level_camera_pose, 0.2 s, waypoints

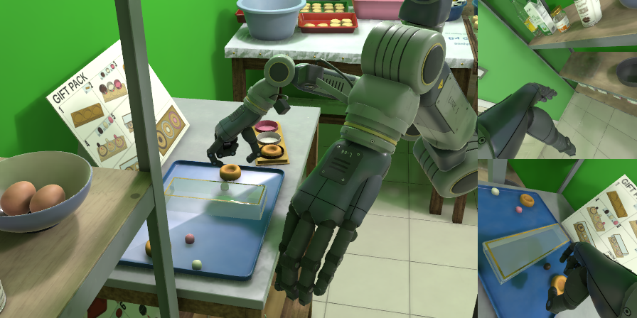R -34 666 1129, 1 100 0, -97 1 -24, 34, tips 15 13 110, 15 81 111, 6 43 74, -10 40 66, -22 39 60. L 75 424 507, 0 100 0, 70 0 71, 96, tips 15 12 123, 21 -106 124, 4 -106 125, -13 -107 122, -28 -104 102. Base. Camera 726, -2 50 87, 100 4 0
R492667532501600500403501476034t500500500i500500500m500500500r500500500l500500500 L519606377500600500570500571096t500500500i500500500m500500500r500500500l500500500 B500500500

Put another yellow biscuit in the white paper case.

R484667521500600500402500478035i500500501l501500499
